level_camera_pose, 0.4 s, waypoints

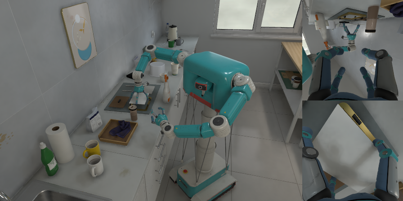R -142 932 1551, 0 100 3, -20 3 -98, 126, tips 0 -97 106, 66 0 123, 0 98 106, -73 0 121. L -10 837 1191, -37 0 93, -66 71 -26, 60, tips 0 37 123, 37 0 123, 0 -37 123, -37 0 123. Base. Camera 1852, -3 53 85, 100 5 0
R465733638500600503480503402126t500500500i500500500m500500500r500500500 L498709548463500593434571474060t500500500i500500500m500500500r500500500 B500500500

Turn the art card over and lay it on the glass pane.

R464732638t500499499i489500502r509500503
